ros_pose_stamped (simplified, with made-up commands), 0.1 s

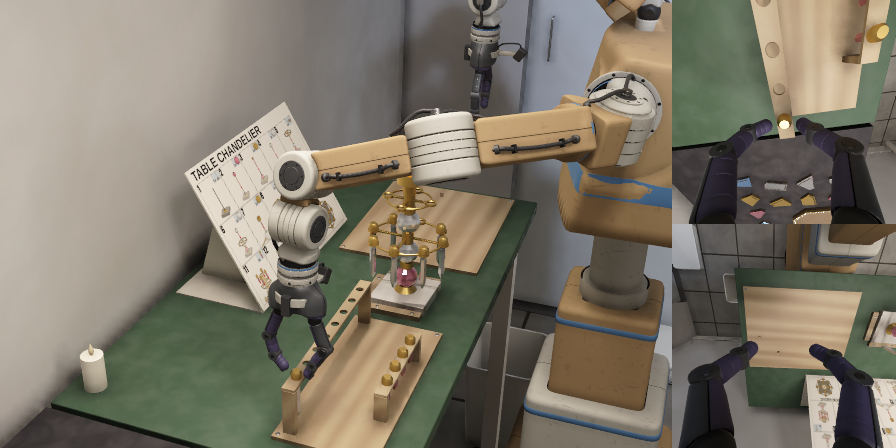R 341 -248 264, 0 0 -100, -1 100 0, 60, tips 0 -39 146, 0 38 147. L 419 551 107, 1 7 -100, -99 11 0, 27, tips 0 22 146, 0 -21 147. Base. Camera -62 1595 934, 33 -83 -45, -93 -37 0
right_pose: {position: {x: 0.3405, y: -0.2485, z: 0.2636}, orientation: {x: 0.004, y: -1.000, z: 0.002, w: 0.002}}
right_gripper: {position: 0.0601}
right_thumb: {thumb_x: 0.0000, thumb_y: -0.0389, thumb_z: 0.1462}
right_index: {index_x: 0.0000, index_y: 0.0378, index_z: 0.1465}
left_pose: {position: {x: 0.4186, y: 0.5507, z: 0.1072}, orientation: {x: -0.668, y: 0.744, z: 0.024, w: 0.026}}
left_gripper: {position: 0.0271}
left_thumb: {thumb_x: 0.0000, thumb_y: 0.0222, thumb_z: 0.1463}
left_index: {index_x: 0.0000, index_y: -0.0215, index_z: 0.1466}
base: {forward: 0.0000, left: 0.0000, turn_left: 0.000}

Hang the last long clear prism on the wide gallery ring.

right_pose: {position: {x: 0.3405, y: -0.2483, z: 0.2638}, orientation: {x: 0.004, y: -1.000, z: 0.002, w: 0.002}}
right_gripper: {position: 0.0608}
right_thumb: {thumb_x: 0.0000, thumb_y: -0.0397, thumb_z: 0.1462}
right_index: {index_x: 0.0000, index_y: 0.0382, index_z: 0.1465}
left_pose: {position: {x: 0.4190, y: 0.5505, z: 0.0971}, orientation: {x: -0.668, y: 0.744, z: 0.020, w: 0.025}}
left_gripper: {position: 0.0274}
left_thumb: {thumb_x: 0.0000, thumb_y: 0.0222, thumb_z: 0.1464}
left_index: {index_x: 0.0000, index_y: -0.0209, index_z: 0.1467}
